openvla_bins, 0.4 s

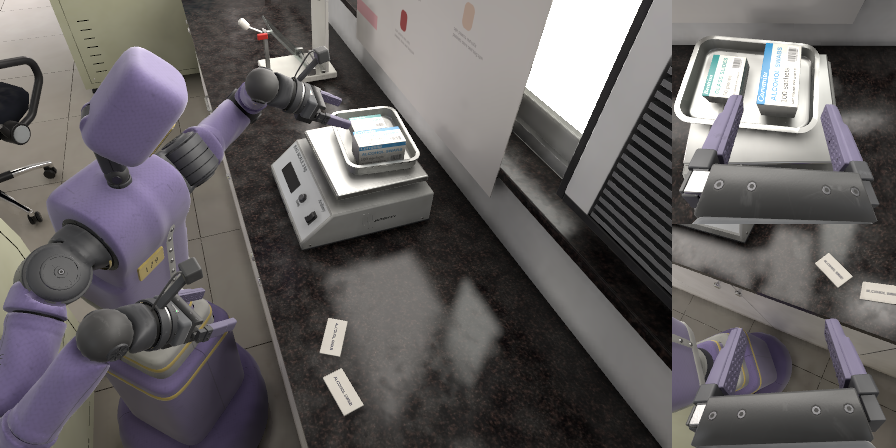R -193 133 739, 51 -2 86, 73 53 -43, 68. L 8 -234 995, 83 16 53, 24 75 -61, 68. Camera 819, 0 -70 -71

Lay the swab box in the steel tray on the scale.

done
